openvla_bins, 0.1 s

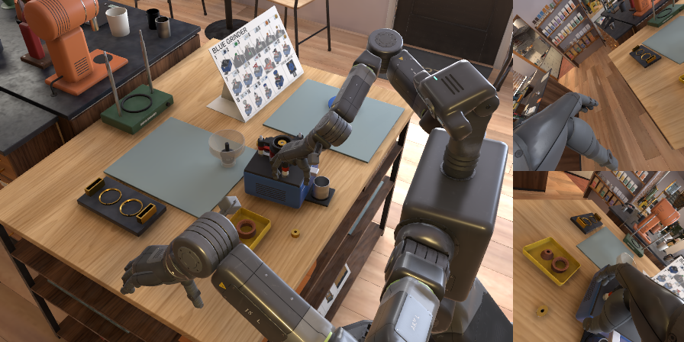R 99 19 1422, 3 73 68, -92 -25 30, 73, tips 15 3 125, 24 90 126, 6 91 126, -10 41 65, -22 39 58. L -152 205 864, 2 73 68, 90 29 -34, 96, tips 15 12 123, 21 -106 124, 4 -106 125, -13 -107 122, -28 -104 102. Base. Camera 1142, -2 -73 -68

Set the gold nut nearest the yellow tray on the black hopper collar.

130 145 131 127 123 124 192 128 128 128 128 128 128 128 128 128 128 128 128 128 128 128 128 128 128 128 128 128 255 128 128 128 128 128 128 128 128 128 128 128 128 128 128 128 128 128 128
